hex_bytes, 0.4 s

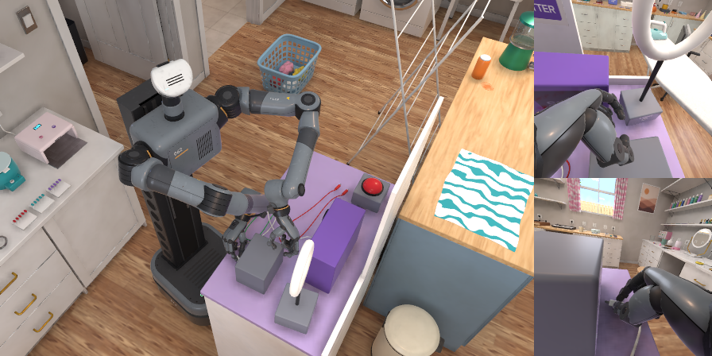R -102 1554 872, 16 85 -50, -78 -20 -59, 0, tips 26 45 120, 25 65 126, 6 44 75, -13 40 67. L 49 1394 792, -43 76 -50, -90 -30 33, 15, tips 17 -24 107, 26 -68 109, 6 -44 75, -13 -40 67. Base. Camera 2421, 0 78 63, 100 -1 0

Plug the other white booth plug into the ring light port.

8127FA7EA800800800C767CC5E085B82295C8118008007E38008007E2800800800800800800D6E800800800800800800800800800800800800800800800
